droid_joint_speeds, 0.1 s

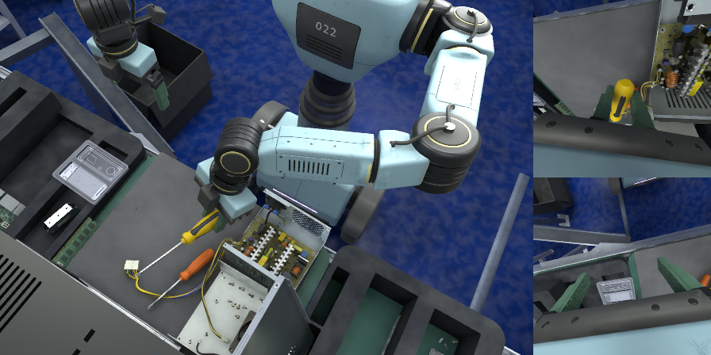R joints 110 51 -87 104 -73 105 -124, 415 -249 968, 0 0 -100, 0 100 0, 110. L joints 103 15 -98 84 -92 72 -130, 537 -2 873, 32 -14 -94, 35 94 -2, 27. Torso joints 114. Camera 740 235 1633, -39 -23 -89, -51 86 0

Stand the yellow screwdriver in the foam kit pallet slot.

[0.00, 0.00, 0.00, -0.01, 0.00, 0.00, 0.00, 0.00, 0.25, 0.03, 0.14, 0.04, 0.10, 0.22, 0.96, 1.00, 0.000]
